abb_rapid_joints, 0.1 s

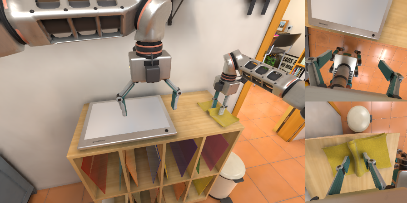R joints 83 47 -71 63 -141 117 57, 665 -481 881, 0 0 -100, -99 -14 0, 46. L joints 119 -2 -93 78 -102 112 -137, 489 -77 1072, 0 0 -100, 0 -100 0, 144. Torso joints 249. Camera 150 -17 1351, 80 -16 -58, -20 -98 0
T_ROB_R: MoveAbsJ [82.5,46.9,-71.2,63.1,-141.1,117.0,57.4], vmax, fine, tool0;
T_ROB_R: g_MoveTo 45.7;
T_ROB_L: MoveAbsJ [118.8,-1.7,-93.3,77.6,-101.6,111.6,-137.5], vmax, fine, tool0;
T_ROB_L: g_MoveTo 144.0;
Set_torso [249.5];

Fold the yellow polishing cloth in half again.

T_ROB_R: MoveAbsJ [82.2,46.9,-71.1,63.1,-141.1,116.7,57.5], vmax, fine, tool0;
T_ROB_R: g_MoveTo 35.7;
T_ROB_L: MoveAbsJ [118.8,-1.8,-93.3,77.4,-101.6,111.7,-137.6], vmax, fine, tool0;
